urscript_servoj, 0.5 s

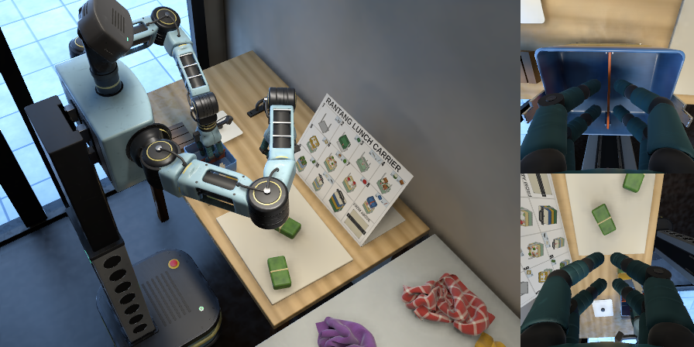R joints 93 64 -86 120 -86 94 59, 410 -237 1132, -1 0 -100, -100 6 1, 6, tips 19 -11 132, 19 11 132, -19 14 131, -19 -8 131. L joints 82 20 -109 116 -107 75 11, 315 17 961, 0 1 -100, 2 -100 -1, 14, tips 19 15 131, 19 -15 131, -19 -15 131, -19 15 131. Torso joints 832. Base. Camera -182 -1055 2312, 34 53 -78, 84 -54 0
servoj([1.6162, 1.1255, -1.5096, 2.0944, -1.4989, 1.6485, 1.0319]) # right
rq_move(241) # right
set_thumb([0.019, -0.011, 0.132]) # right
set_index([0.019, 0.011, 0.132]) # right
set_middle([-0.019, 0.014, 0.131]) # right
set_ring([-0.019, -0.008, 0.131]) # right
servoj([1.4387, 0.3485, -1.9101, 2.0252, -1.8651, 1.3006, 0.1872]) # left
rq_move(223) # left
set_thumb([0.019, 0.015, 0.131]) # left
set_index([0.019, -0.015, 0.131]) # left
set_middle([-0.019, -0.015, 0.131]) # left
set_ring([-0.019, 0.015, 0.131]) # left
set_torso([0.832])
set_base([0.000, 0.000, 0.0000])

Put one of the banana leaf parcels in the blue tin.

servoj([1.3844, 1.1182, -1.6316, 2.0070, -1.7427, 1.3975, 1.5031]) # right
rq_move(0) # right
set_thumb([0.019, -0.066, 0.131]) # right
set_index([0.019, 0.066, 0.132]) # right
set_middle([-0.019, 0.065, 0.131]) # right
set_ring([-0.019, -0.065, 0.131]) # right
servoj([1.6125, 0.6869, -1.7995, 2.1656, -1.6646, 1.3991, -0.0706]) # left
set_base([0.000, 0.000, 0.0001])
